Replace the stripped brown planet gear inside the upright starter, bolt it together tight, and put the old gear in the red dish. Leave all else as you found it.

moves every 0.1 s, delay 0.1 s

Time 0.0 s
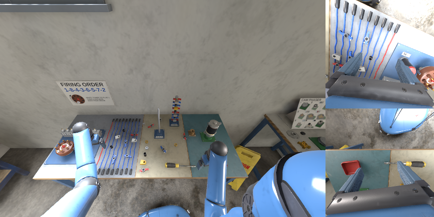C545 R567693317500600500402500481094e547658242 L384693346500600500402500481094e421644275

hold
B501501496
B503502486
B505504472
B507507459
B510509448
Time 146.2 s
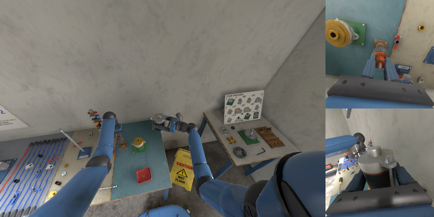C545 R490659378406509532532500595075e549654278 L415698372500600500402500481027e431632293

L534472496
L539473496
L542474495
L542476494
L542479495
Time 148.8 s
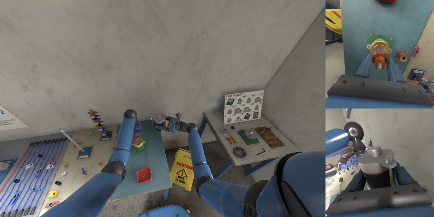C545 R489658378406509533533500595075e548654279 L449691369500600500402500481044e446638289

R475488493501502500500 L494473498
R465491492501503500500 L486463496
R460494491500503501500 L472466494
R460496490500504501500 L460475492
R460498490501504500500 L453486491500500500500
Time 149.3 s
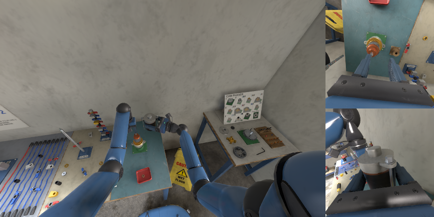C545 R472655375408509537537500593075e545655276 L440676368500600500402500481050e443637290

R460501491501503500500 L451495490
R461503491500503501500 L452504490
R463505492500503501500 L455510491
R471508493501503501500 L467513493
R479511494 L480513496
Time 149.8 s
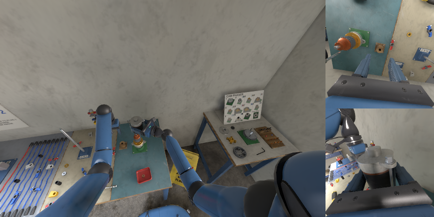C545 R451659371410509543543500590075e539655274 L415677363501600500402501480050e432638288

R490518496500501500500 L492507497
R498523498 L499501498
R502527499
R502527499
R501527499
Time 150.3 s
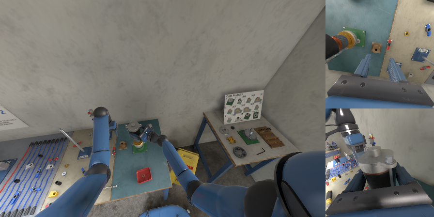C545 R446672370411509544545500589075e537654275 L411680363500600500402500481050e430638287

R500527498
R500526498
R501525498
R501520499
R501514499
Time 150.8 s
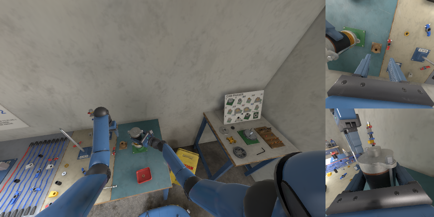C545 R447689370411510545545500589075e535653278 L411681363500600500402500481050e430638287

R501505498
R500499498
hold
hold
hold
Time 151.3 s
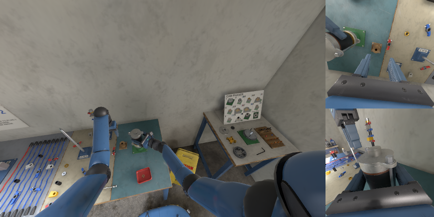C545 R446692370411510545545500589075e534652281 L411681363500600500402500481050e430638287

hold
R501497499501500501500
R501498498
R501499498
R500500498
R500500499
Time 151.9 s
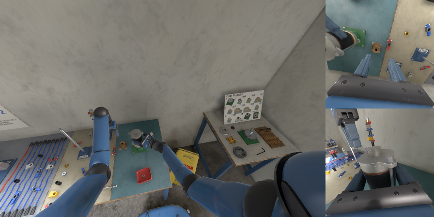C545 R447693370411509545545500589075e534652281 L411681363500600500402500481050e430638287

R500500499
R501500499
R501500498501499501500
R500499498501497501500
R500498499500494501500
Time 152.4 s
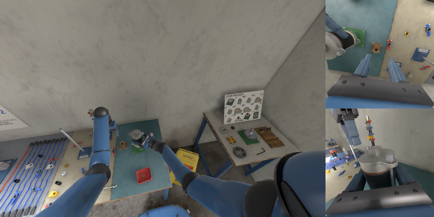C545 R447695370410509544544500590075e533651283 L411681363500600500402500481050e430638287

R500498498500492500500
R500499498501493500500
R500499498501496501500
R500499498500499501500
hold
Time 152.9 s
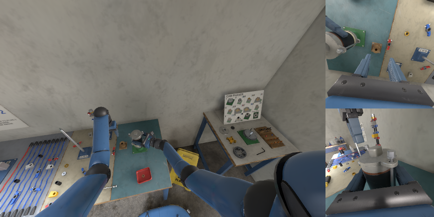C545 R446696370406509534534499594075e531648289 L411681363500600500402500481050e430638286

hold
R500499498500500500519 L507493499501511500471
L514488500501523500500
L522488502501534501500
L527491503501544501500
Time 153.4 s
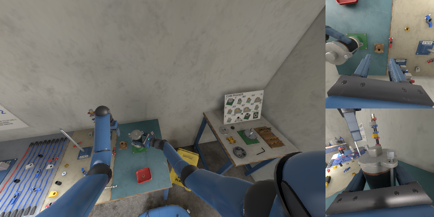C545 R446696370406509534534500594075e531648289 L415678363500600501400500504050e431639287

R501499498 L529495502501548501500
R503502497 L529497503501548501500
R511501496 L530500504501549501500
R522500493 L529503504502548501500
R532500489500499500500 L525506503501541501500
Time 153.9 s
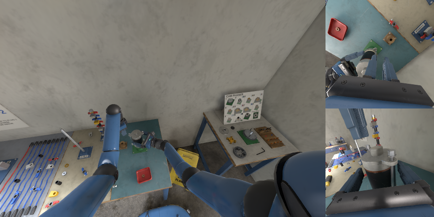C545 R449696369406509534534500594094e533649288 L431676366500600503443497582021e438639287

R538500486 L519509502501531502500
R540500485 L510512501501517501500
R538499486500499501500 L503512499500505500479
R531499489 L500507500
R523500492 L499502500500500500500
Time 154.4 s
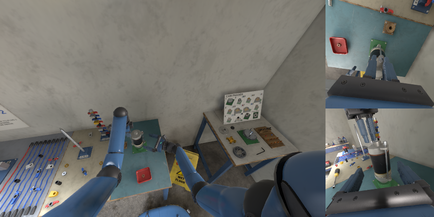C545 R470696362406509532533500595094e543655275 L438682367499600504478495597021e441641286

R512500495 L499499500500503500500
L500498500500506500500
R500499500 L500498500500505500500
L500498500
hold
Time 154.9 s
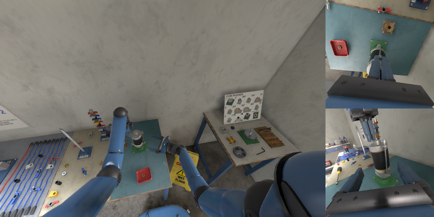C545 R474696360406508532532500595094e545656271 L438681367500600504484495599009e441641286

hold
hold
hold
R500500501
R500501502
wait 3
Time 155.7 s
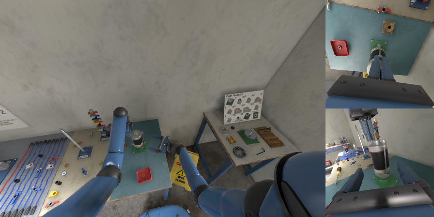C545 R474696361406508532532500595094e545656272 L438681367500600504484495599009e441640286

L500499501496500499500
L499500502493500498500
L499501502495500499500
L500502501
L500502500
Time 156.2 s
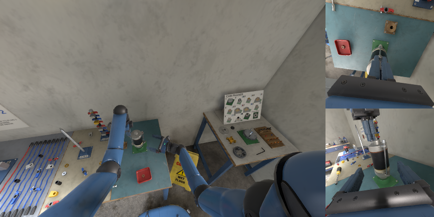C545 R474696361406508532532500595094e545656272 L438682367501600498484503599009e441637290

L500502499
L500501500
hold
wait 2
L500501500500500500512
hold
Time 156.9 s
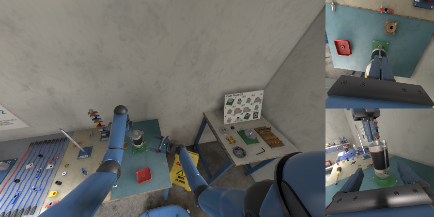C545 R474696361406508532532500595094e545656272 L438682367501600498484502599009e441637290

hold
hold
L500500500
hold
L500498499
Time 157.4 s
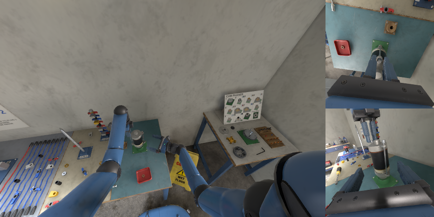C545 R474696361406508532532500595094e545656272 L438683367501600498484503599021e441637290

L500495499
L501492500500498500500
L503491501500487500500
L505492501499474500500
L507493501499462501500
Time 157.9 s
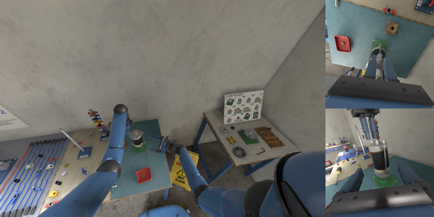C545 R474696361406508532532500595094e545656272 L439679367501600498470503595021e441637290

L509495501499455501500
L510496502499453501500
L509496502499453501500
L509497502499452502500
L509498501499452502500
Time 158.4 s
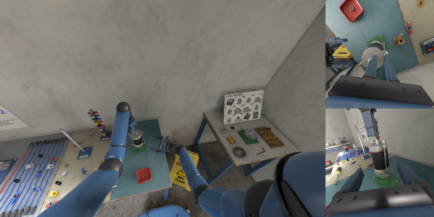C545 R474696361406508532532500595094e545656272 L443677368501600497408503540021e443636292

L509498501499452501500
L509498502499452501500
L509499502499452502500
L510499501499452502500
L510499501499452502500
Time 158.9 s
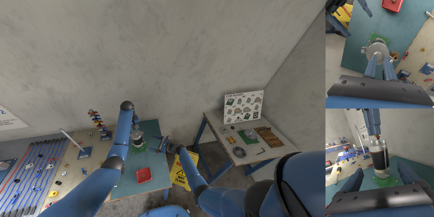C545 R474696361406508532532500595094e545656272 L448676369501600496413499451021e445634293

L509499502499452502500
L509499502499452502500
L509500502499452502500
L509500501500452502500
L509500501500452503500
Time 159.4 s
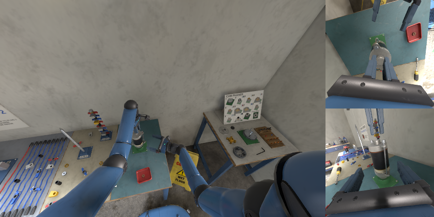C545 R474696361406508532532500595094e545656272 L454676371501600495486495401021e448633295

L509501501499452503500
L509501502499452502500
L510502502500452502500
L509503502500454503500
L507504501499460502500
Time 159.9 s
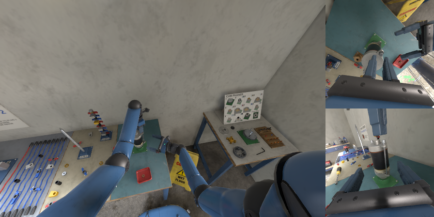C545 R474696361406508532532500595094e545656272 L459677371500600495570496428021e450632296

L506506501499468501500
L504510500500482501500
L501511500500494501479
L500508499
L500502500
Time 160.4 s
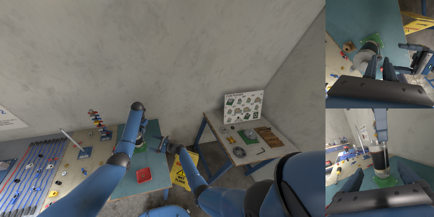C545 R474696361406508532532500595094e545656272 L461682372500600494592497461021e451631296

hold
hold
hold
hold
L500498500
L500497500
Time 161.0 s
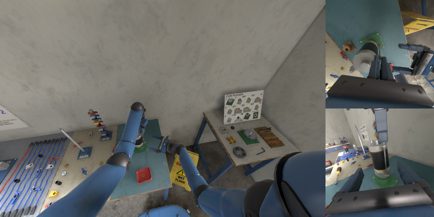C545 R474696361406508532532500595094e545656272 L461682372500600494592497460009e451631296

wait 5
L500500500
hold
hold
L500500499504500500500
L500500498507500500500
L500501498
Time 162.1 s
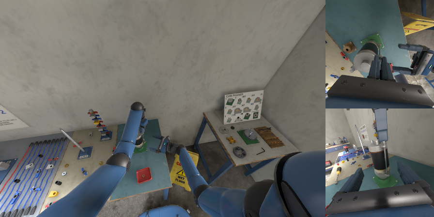C545 R474696361406508532532500595094e545656272 L461681372500600496592498460009e451632295

L500502499
L500503500
L500503500
hold
L500501500501500500500
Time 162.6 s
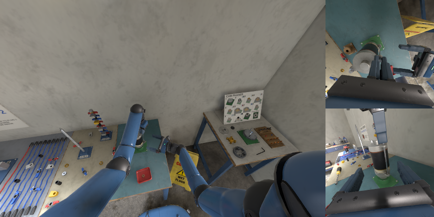C545 R474696361406508532532500595094e545656272 L461682372500600500592500460009e451634293

hold
hold
L500501500500523500500
L501501500499546501500
L501501500499554501500
